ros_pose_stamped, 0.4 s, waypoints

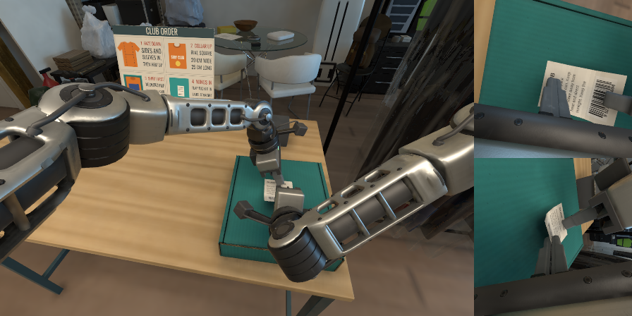R 421 -104 903, 81 -11 -58, 57 -8 82, 0. L 504 -113 888, -5 -37 -93, -99 13 0, 0. Base. Head 0 42. Camera 124 0 1308, 74 0 -67, 0 -100 0
right_pose: {position: {x: 0.4211, y: -0.1038, z: 0.9030}, orientation: {x: 0.670, y: 0.582, z: 0.303, w: 0.347}}
right_gripper: {position: 0.0000}
left_pose: {position: {x: 0.5039, y: -0.1134, z: 0.8881}, orientation: {x: 0.646, y: -0.739, z: 0.127, w: 0.143}}
left_gripper: {position: 0.0000}
base: {forward: 0.0000, left: 0.0000, turn_left: 0.000}
head: {pan: 0.001, tilt: 0.733}

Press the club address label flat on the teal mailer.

right_pose: {position: {x: 0.4214, y: -0.1039, z: 0.8999}, orientation: {x: 0.670, y: 0.582, z: 0.303, w: 0.347}}
right_gripper: {position: 0.0008}
left_pose: {position: {x: 0.5039, y: -0.1136, z: 0.8816}, orientation: {x: 0.646, y: -0.739, z: 0.128, w: 0.144}}
head: {pan: 0.001, tilt: 0.736}
